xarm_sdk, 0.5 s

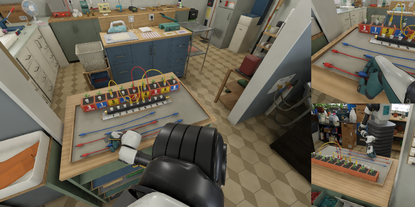R 393 -294 10, 36 42 -83, 71 -70 -5, 8, tips 17 30 106, 18 64 108, 6 44 74, -10 40 67, -21 39 59. Base. Head -66 45. Camera 22 -78 704, 28 -65 -71, -92 -40 0
arm.set_servo_cartesian([393.3, -293.7, 10.1, -176.5, -33.3, 43.4])
arm.set_gripper_position(73)
arm.move_thumb(17.4, 30.3, 106.1)
arm.move_index(17.7, 63.6, 107.8)
arm.move_middle(6.1, 43.6, 74.0)
arm.move_ring(-10.3, 39.8, 66.8)
arm.move_little(-21.3, 39.4, 59.2)
base.move(0.0, 0.0, 0.0)
head.move(-66.3, 45.0)

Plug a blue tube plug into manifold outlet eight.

arm.set_servo_cartesian([392.8, -293.4, 7.5, -176.1, -33.4, 43.2])
arm.set_gripper_position(16)
arm.move_thumb(18.0, 36.0, 104.3)
arm.move_index(19.1, 55.5, 105.7)
arm.move_middle(6.5, 43.8, 74.2)
arm.move_ring(-10.4, 40.4, 65.4)
arm.move_little(-21.4, 39.8, 58.8)
